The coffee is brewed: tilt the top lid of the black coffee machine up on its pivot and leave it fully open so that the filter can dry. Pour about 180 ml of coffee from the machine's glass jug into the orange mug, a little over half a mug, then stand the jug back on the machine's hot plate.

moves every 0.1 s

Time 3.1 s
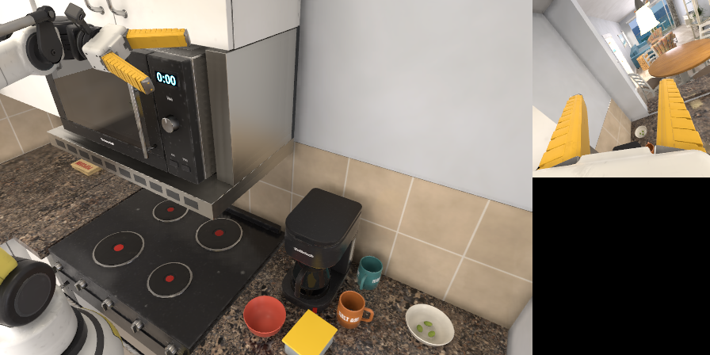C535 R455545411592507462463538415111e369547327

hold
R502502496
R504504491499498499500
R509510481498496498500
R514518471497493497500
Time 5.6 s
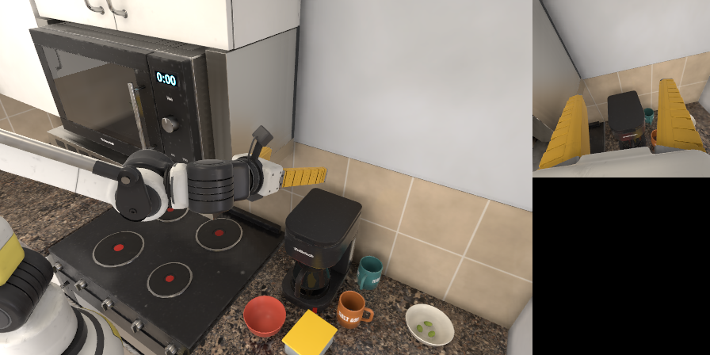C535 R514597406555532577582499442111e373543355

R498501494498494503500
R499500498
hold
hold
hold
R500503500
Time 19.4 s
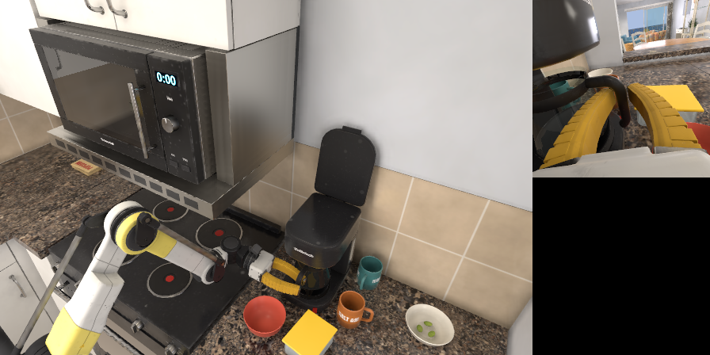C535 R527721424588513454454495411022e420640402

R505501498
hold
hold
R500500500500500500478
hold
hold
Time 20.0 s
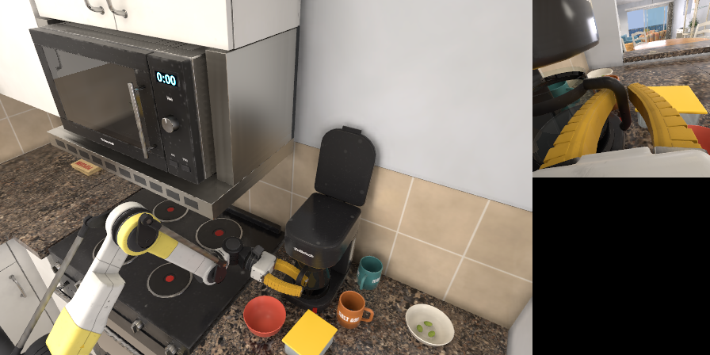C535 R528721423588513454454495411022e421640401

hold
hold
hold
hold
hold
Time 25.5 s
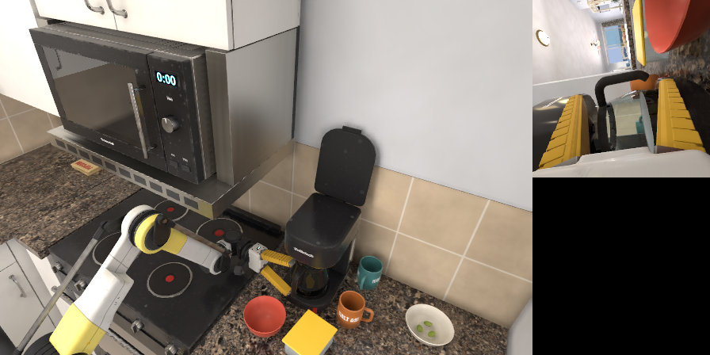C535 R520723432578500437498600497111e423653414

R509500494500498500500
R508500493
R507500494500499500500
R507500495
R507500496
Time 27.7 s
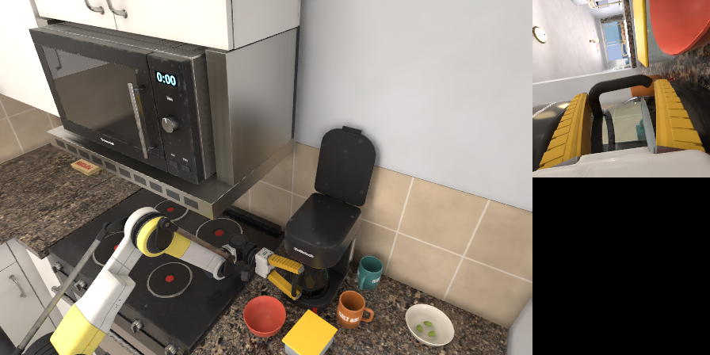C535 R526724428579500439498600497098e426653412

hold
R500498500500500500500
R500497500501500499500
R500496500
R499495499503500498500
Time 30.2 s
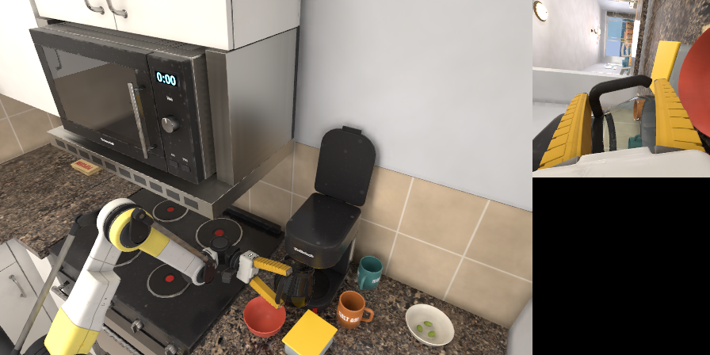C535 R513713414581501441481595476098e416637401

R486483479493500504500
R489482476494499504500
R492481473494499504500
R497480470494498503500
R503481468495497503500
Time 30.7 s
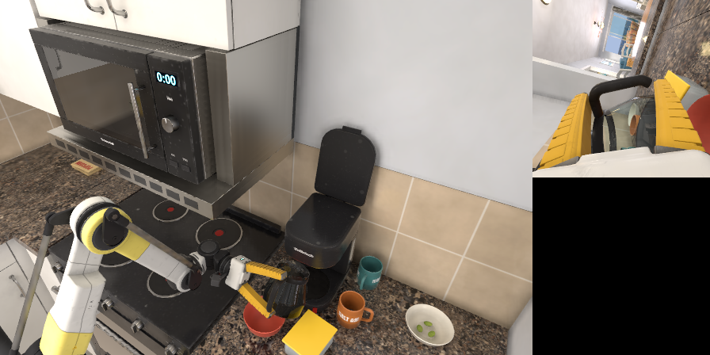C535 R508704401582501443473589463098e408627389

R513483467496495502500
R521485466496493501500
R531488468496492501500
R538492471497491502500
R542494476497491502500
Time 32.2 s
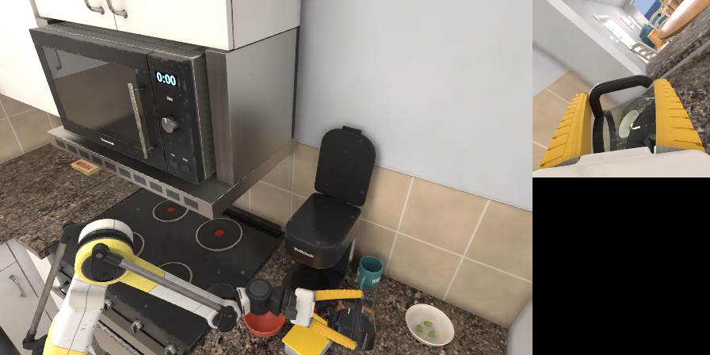C535 R558695379597501475480562424098e420627370

R506497513492499502500
R502497510494499502500
R501498507496500501500
R500498503498500500500
hold
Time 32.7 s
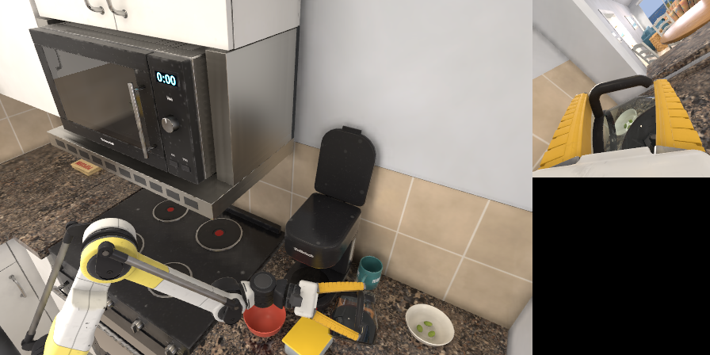C535 R560694383597501476479552417098e421628371

hold
R499498500500500501500
hold
hold
hold
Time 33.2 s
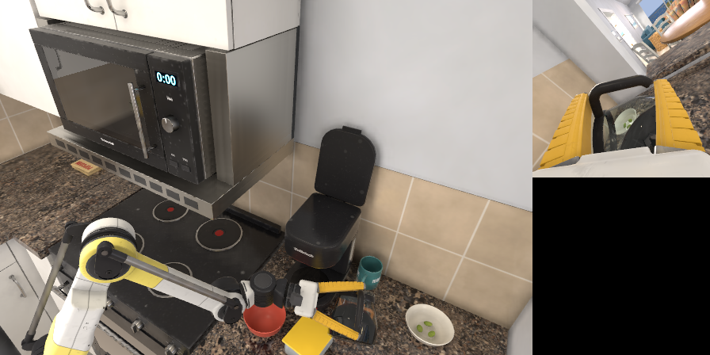C535 R560694384597502476478551417098e420627371

hold
hold
hold
hold
hold
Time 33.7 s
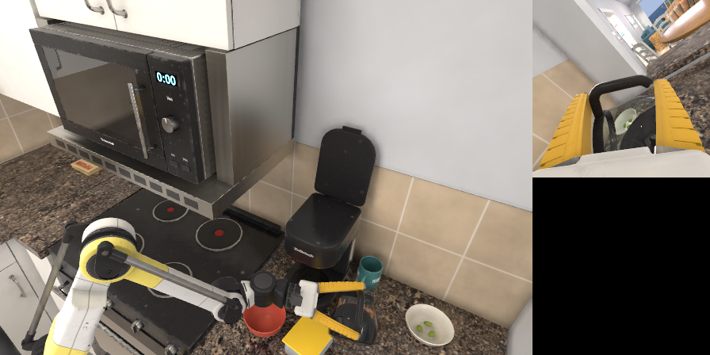C535 R560694384597502476478551417098e420627371

hold
hold
hold
hold
hold
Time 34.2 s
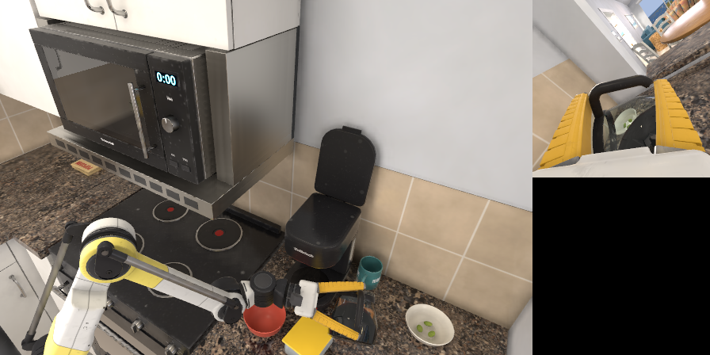C535 R560694384597502476478552417098e420627371

hold
hold
hold
hold
hold
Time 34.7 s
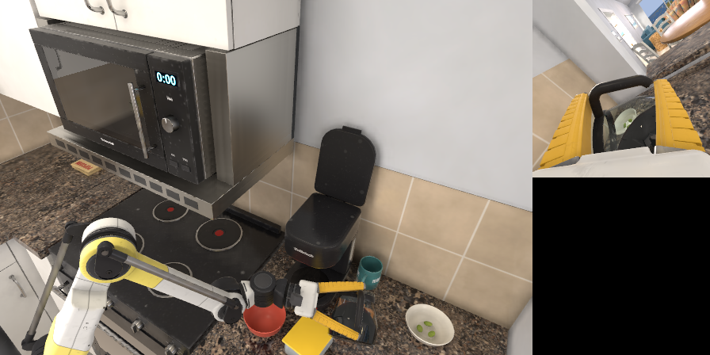C535 R560694384597502476478552417098e420627371

hold
hold
hold
R500498502498499501500
R500498504496499502500
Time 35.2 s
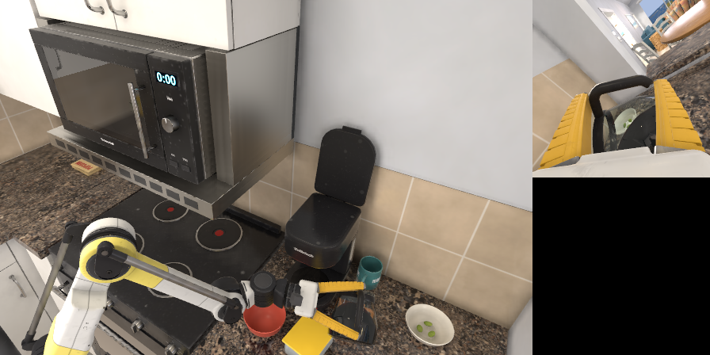C535 R560694384597502476478551417098e420627371

R500498506494499502500
R501499507493500502500
R501499507492500502500
R501500508493500502500
R501500509493499501500
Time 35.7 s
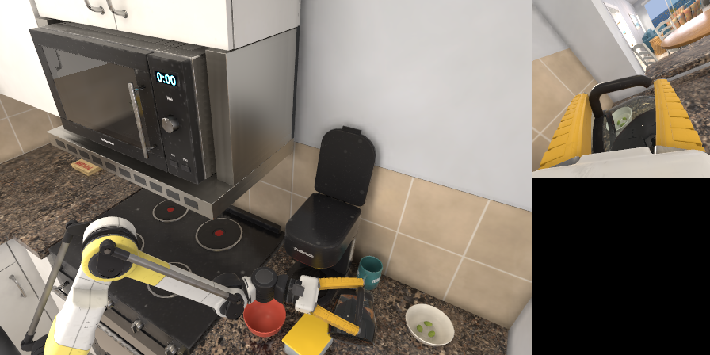C535 R561695387597503476477537410098e421628373

R502500508493500501500
R502499506494500501500
R501497503497500501500
R500496502498499501500
hold
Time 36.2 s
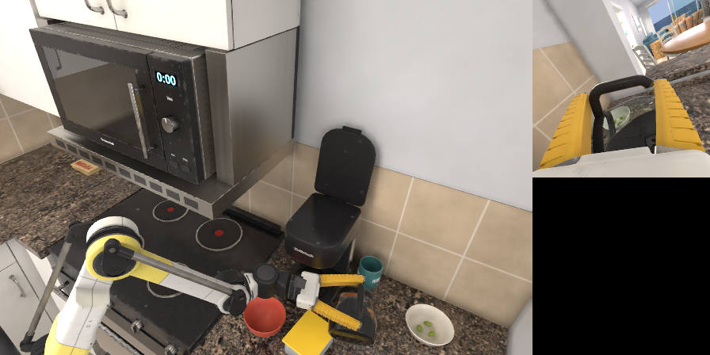C535 R562694390597503476476528407098e421629374

R499497501499500500500
R500497501498500500500
R500497502
R500498502499500500500
R500498502498500501500
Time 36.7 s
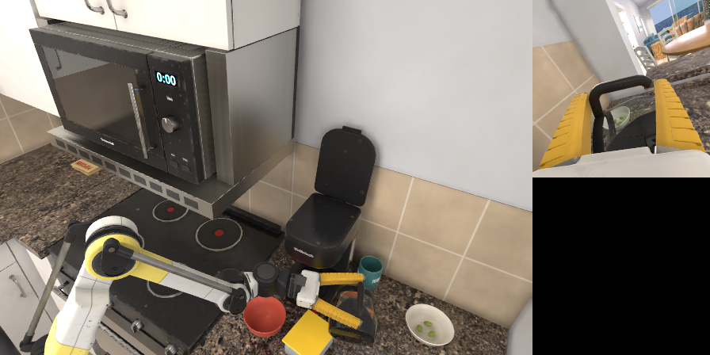C535 R562694391597503476476526406098e421628374

R500497502
R499497502499500500500
R500497502499500500500
R500498502498500500500
R500497501
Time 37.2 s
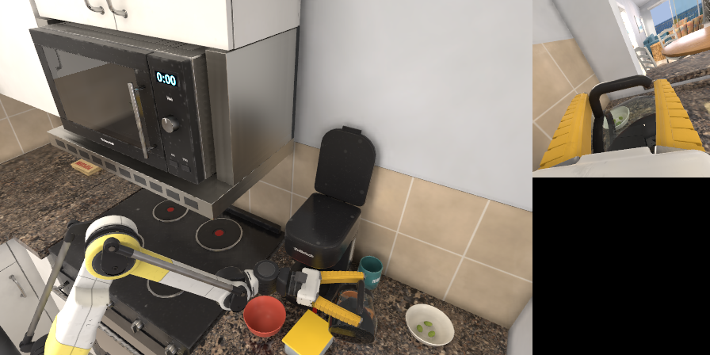C535 R562693392597503476476523406098e421628374

R500497501498500500500
R500497502498500501500
hold
R500497502499500500500
R500497501498500500500
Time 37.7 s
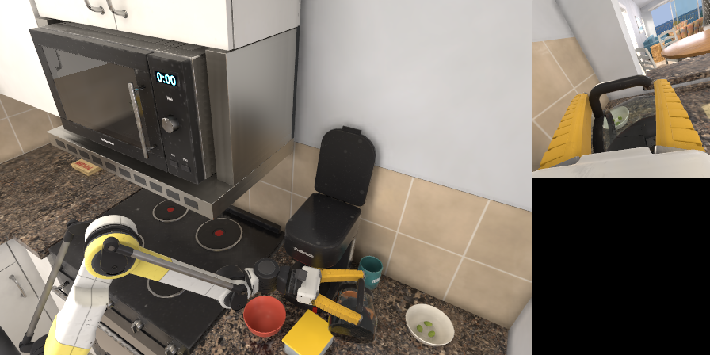C535 R562692393597503476476520405098e421628374

R500498502
R500498502499500501500
R500498502498500501500
R500498501
R500497501498500500500
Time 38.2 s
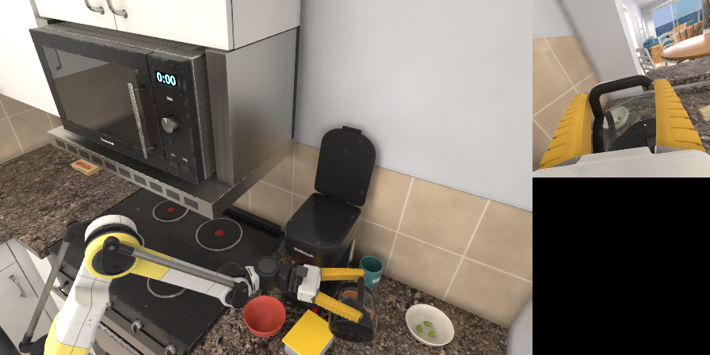C535 R563692394597504476476517405098e421628375

R500497501
R500498502499500500500
R500498502499500500500
R500498502498500501500
R500497501498500501500
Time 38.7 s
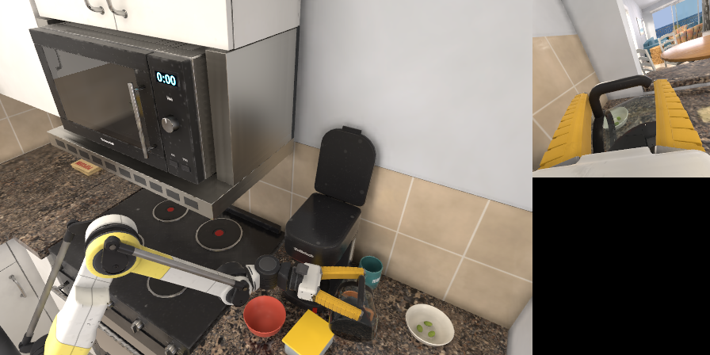C535 R563691395597503476475515404098e421628375

hold
R499501497502500499500
R498504494506500498500
R497505490508500498500
R496506488509500498500
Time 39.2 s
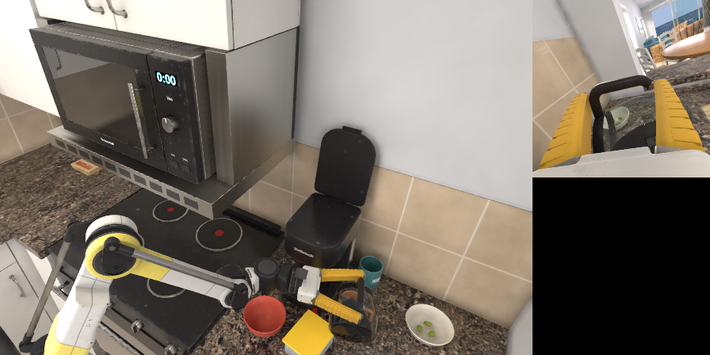C535 R563692393597503476476520405098e421628374

R497505490508500498500
R498504493506501499500
R499502496503501500500
hold
hold
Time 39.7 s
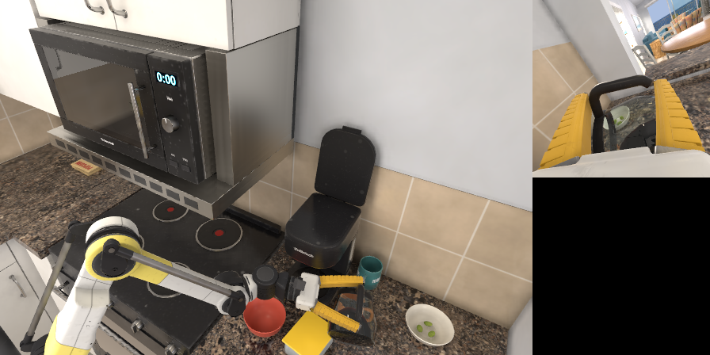C535 R561695389597503476476530408098e422629374

hold
hold
hold
hold
hold
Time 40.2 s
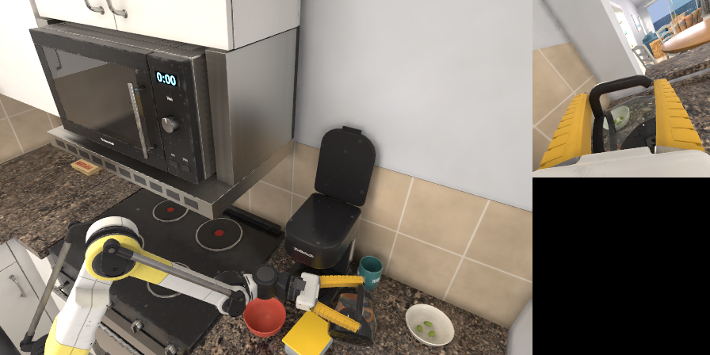C535 R561695389597504476476530408098e422629374

hold
hold
hold
hold
hold
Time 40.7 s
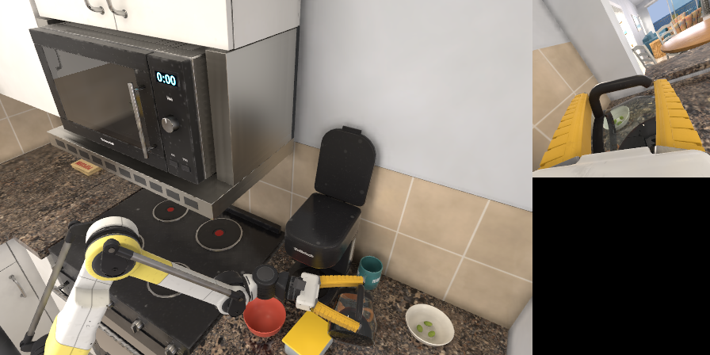C535 R561695389597504476476530408098e422629374

hold
hold
hold
hold
hold
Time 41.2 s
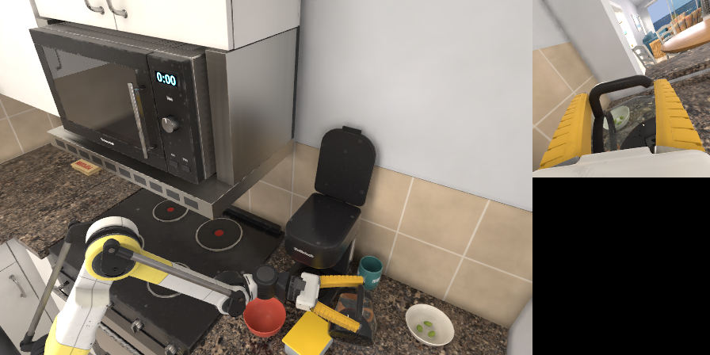C535 R561695389597504476476530408098e422629374

hold
hold
hold
hold
R499499500501500499500
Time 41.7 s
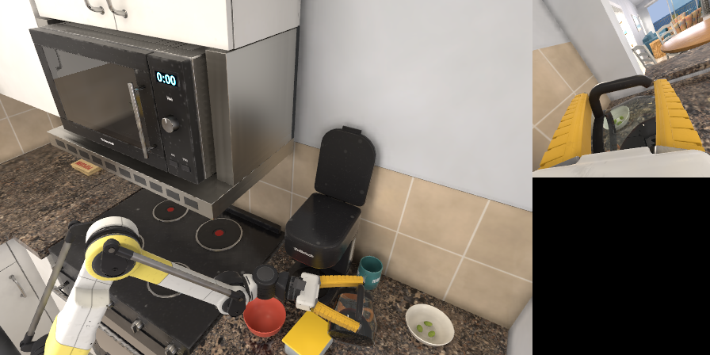C535 R561695389597504476476530408098e422629374

R499498498503500499500
R499498495505500499500
R497498490509500498500
R496498487513500497500
R495498484515500496500
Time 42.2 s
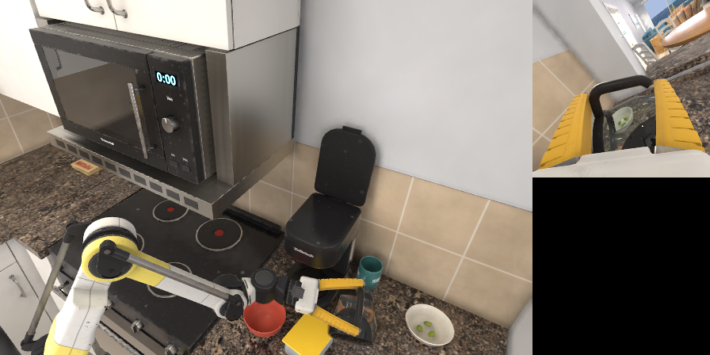C535 R561695386597503477478544413098e420628372

R494499482515501496500
R491500481516501496500
R488501483516502496500
R480501485515503496500
R473501488514504496500
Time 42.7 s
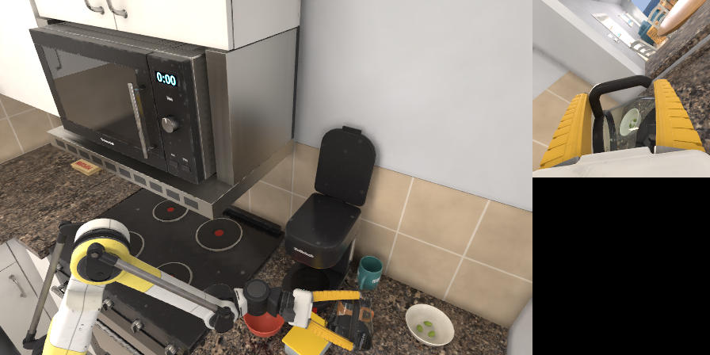C535 R555695377597502476481568429098e417625369

R465501493513506496500
R461501500511508497500
R456502507509509497500
R452501512507510497500
R451501517506510497500
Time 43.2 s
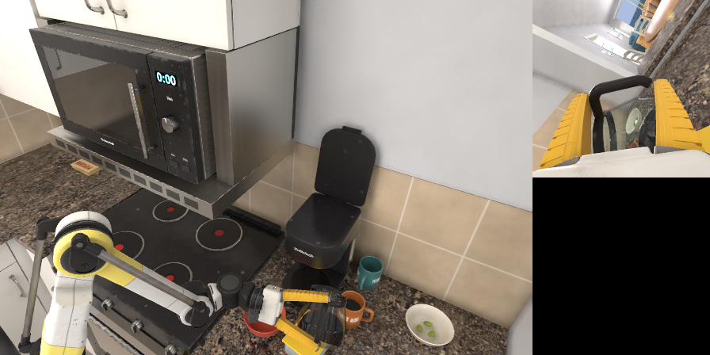C535 R533696378593502463477580445098e409622371

R453502521506510498500
R457503525505510498500
R460505528504510497500
R468508531504509497500
R475511533505508497500
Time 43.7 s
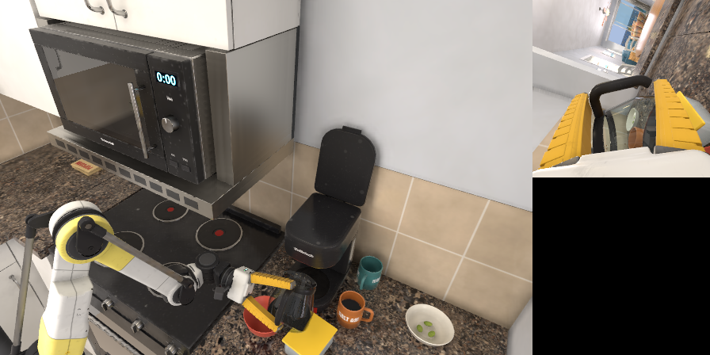C535 R511699391586501449472585456098e405623380

R485514533506506496500
R493515532507505496500
R501516530507503496500
R505516528507502495500
R508516524508501494500
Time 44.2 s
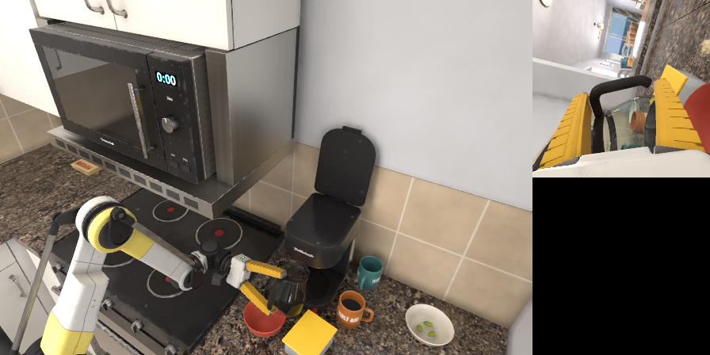C535 R508707407581501442476591467098e411631395

R511514521508501495500
R513513518508500494500
R514512517509500494500
R515511515509500494500
R515510514509500494500
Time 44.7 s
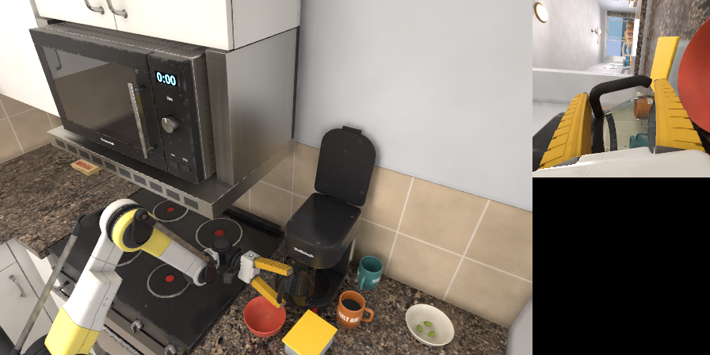C535 R514714416581500441484597479098e418640403

R514510513509499494500
R513509513509499494500
R512508512508500494500
R512508512507500494500
R511508511506500495500
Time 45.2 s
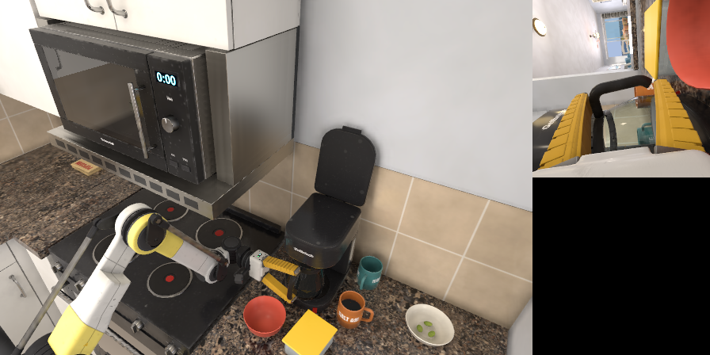C535 R523720423581499441496600494098e423647408

R510506511505499497500
R508504509504499498500
R506503507
R504503505502500499500
R502503503
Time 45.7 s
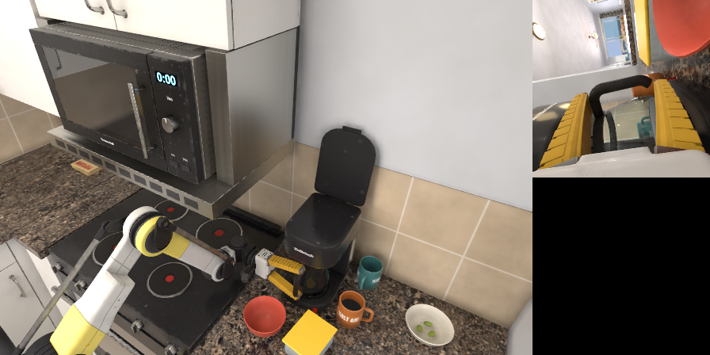C535 R527723427581500442499600498098e425652411

R501502501
R500501501
hold
hold
R500501500499499501513
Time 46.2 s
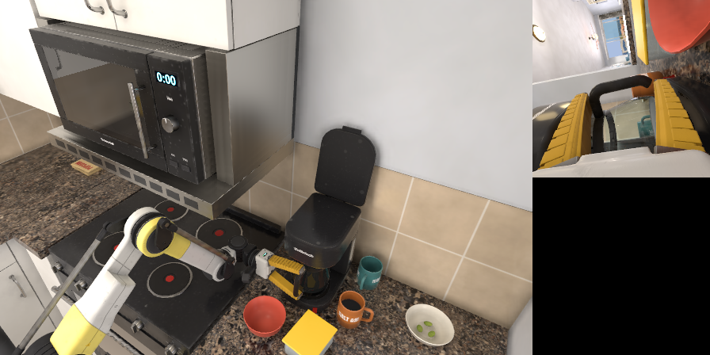C535 R527724428581500441500600499098e426652411

R500500500
R498500501
R495500503
R491500505
R487499506500500500500
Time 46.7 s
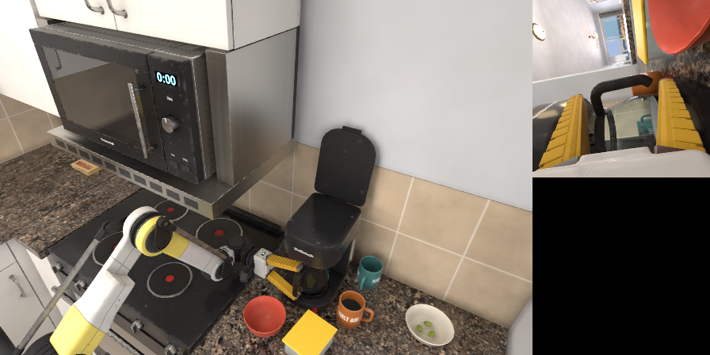C535 R525724429581499442500600499111e425652412

R482497507
R476495507
R471491503
R469486498
R468481492
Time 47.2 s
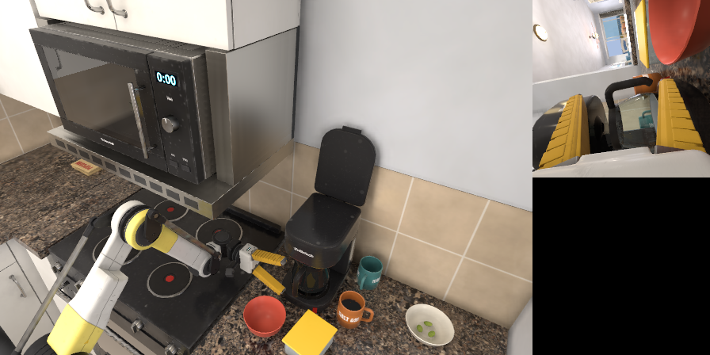C535 R512720431582499442500600499111e417647412

R471479489
R476481489
R483485491
R491492495
hold
